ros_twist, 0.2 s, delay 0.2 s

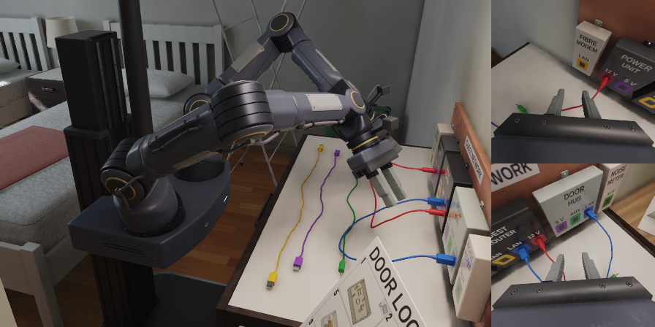R 621 -76 150, 59 -34 -73, -50 -87 1, 34. L 617 220 148, 64 38 -67, 51 -86 0, 34. Base. Camera 547 -897 610, -27 85 -44, 95 30 0

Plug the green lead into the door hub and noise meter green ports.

right_twist: {linear: {x: -0.079, y: -0.079, z: -0.052}, angular: {x: -0.03, y: -0.02, z: -0.70}}
right_gripper: {position: 0.034}
left_twist: {linear: {x: -0.082, y: 0.078, z: -0.054}, angular: {x: -0.02, y: 0.03, z: 0.69}}
left_gripper: {position: 0.034}
cmd_vel: {linear: {x: 0.000, y: 0.000}, angular: {z: 0.00}}
